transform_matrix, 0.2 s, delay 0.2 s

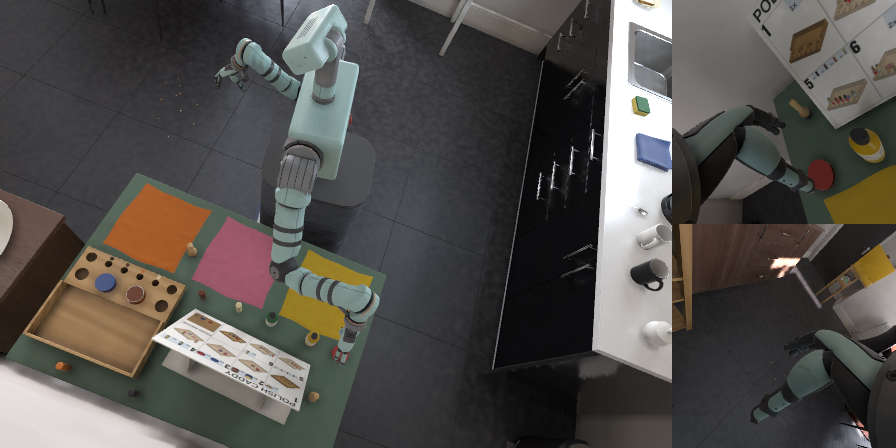R 378 -252 921, -16 0 -99, 99 0 -16, 81, tips 13 -10 103, 18 89 104, 3 90 105. L -210 625 954, 0 -1 -100, 1 -100 1, 78, tips 12 6 104, 18 -85 105, 3 -84 106. Base. Camera 4 854 2214, -9 -44 -89, -97 -17 19
right matrix: 0.000 0.988 -0.157 0.378 1.000 0.000 -0.002 -0.252 -0.002 -0.157 -0.988 0.921; gripper: 0.081; thumb: 0.013 -0.010 0.103; index: 0.018 0.089 0.104; middle: 0.003 0.090 0.105
left matrix: 1.000 0.006 0.004 -0.210 0.006 -1.000 -0.008 0.625 0.004 0.008 -1.000 0.954; gripper: 0.078; thumb: 0.012 0.006 0.104; index: 0.018 -0.085 0.105; middle: 0.003 -0.084 0.106
base: 0.000 0.000 0.000

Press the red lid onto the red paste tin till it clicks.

right matrix: 0.000 0.988 -0.156 0.378 1.000 -0.001 -0.001 -0.252 -0.001 -0.156 -0.988 0.921
left matrix: 1.000 0.025 0.000 -0.241 0.025 -1.000 -0.002 0.627 0.000 0.002 -1.000 0.882; gripper: 0.077
